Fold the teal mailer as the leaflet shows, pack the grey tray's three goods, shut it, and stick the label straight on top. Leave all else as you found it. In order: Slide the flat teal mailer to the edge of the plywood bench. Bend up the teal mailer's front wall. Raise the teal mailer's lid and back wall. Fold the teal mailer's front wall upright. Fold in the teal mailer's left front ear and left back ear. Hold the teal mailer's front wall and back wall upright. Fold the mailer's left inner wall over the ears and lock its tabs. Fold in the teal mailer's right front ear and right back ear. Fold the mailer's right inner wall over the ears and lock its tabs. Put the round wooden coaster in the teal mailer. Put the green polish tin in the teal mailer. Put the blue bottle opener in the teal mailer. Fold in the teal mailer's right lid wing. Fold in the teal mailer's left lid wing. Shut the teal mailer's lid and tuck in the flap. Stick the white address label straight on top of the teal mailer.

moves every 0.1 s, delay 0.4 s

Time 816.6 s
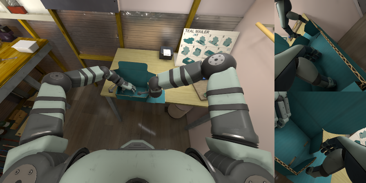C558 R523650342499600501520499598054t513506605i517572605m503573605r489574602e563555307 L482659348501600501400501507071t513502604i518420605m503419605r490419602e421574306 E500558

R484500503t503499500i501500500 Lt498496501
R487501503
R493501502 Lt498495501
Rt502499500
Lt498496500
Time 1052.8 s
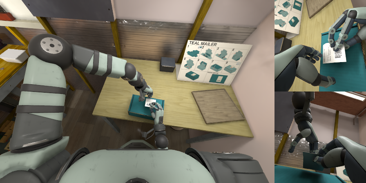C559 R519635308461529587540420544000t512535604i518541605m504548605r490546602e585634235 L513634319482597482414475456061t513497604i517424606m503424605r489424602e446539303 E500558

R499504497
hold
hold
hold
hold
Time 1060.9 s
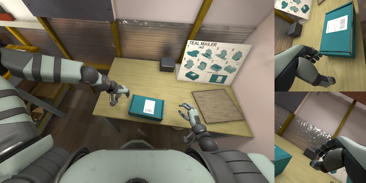C559 R561630300467564569510429570021t513523605i517556606m503556605r490556603e623584230 L476627318486598489421482441060t513497604i517424605m504424605r489424603e411533291 E500558

done
